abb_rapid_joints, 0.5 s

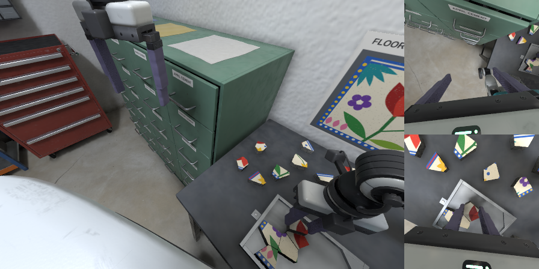R joints 76 47 -84 128 -100 92 77, 342 -163 51, 0 0 -100, 4 -100 0, 44. L joints -16 131 36 107 131 -91 36, 374 303 312, 0 0 -100, 0 -100 0, 128. Torso joints 330. Base. Camera 143 33 500, 63 29 -72, 41 -91 0
T_ROB_R: MoveAbsJ [76.0,47.0,-84.2,127.5,-100.4,92.2,77.3], vmax, fine, tool0;
T_ROB_R: g_MoveTo 44.3;
T_ROB_L: MoveAbsJ [-15.8,130.8,36.2,107.2,131.5,-90.8,36.3], vmax, fine, tool0;
T_ROB_L: g_MoveTo 128.0;
Set_torso [329.9];
Set_base [0.0,0.0,0.0];

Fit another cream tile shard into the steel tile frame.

T_ROB_R: MoveAbsJ [74.5,47.0,-85.3,127.2,-102.6,91.0,77.1], vmax, fine, tool0;
T_ROB_R: g_MoveTo 34.5;
Set_base [-0.3,0.0,0.0];
